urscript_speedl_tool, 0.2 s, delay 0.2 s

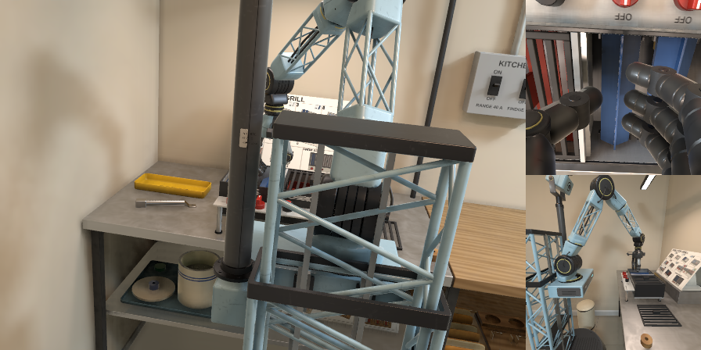R 61 477 1431, 1 100 0, -99 1 17, 22, tips 0 -24 176, 30 21 178, 0 21 178, -30 21 178. Base. Camera 671, 3 33 94, 100 -8 0

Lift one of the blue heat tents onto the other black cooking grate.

speedl(in_tool([0.002, 0.002, 0.002, 0.00, 0.00, 0.00]), a=5)
rq_move(219)
set_thumb([0.000, 0.000, 0.000])
set_index([0.000, 0.000, 0.000])
set_middle([0.000, 0.000, 0.000])
set_ring([0.000, 0.000, 0.000])
set_base([0.000, 0.000, 0.00])
